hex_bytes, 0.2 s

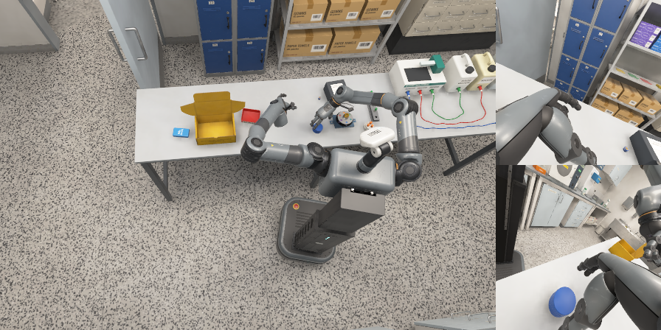R 488 1644 948, 0 100 -2, -86 -1 -50, 96, tips 16 -13 122, 29 106 123, 6 107 125, -13 40 67. L 282 1540 1011, 67 59 44, 61 -11 -78, 53, tips 17 1 123, 28 -93 125, 6 -44 75, -13 -40 67. Base. Camera 2639, 3 93 38, 100 -3 0

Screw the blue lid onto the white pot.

7E081C9088008008001E87FE89B81A7F178080D80079080180080080080080080080080080072E800800800800800800800800800800800800800800800
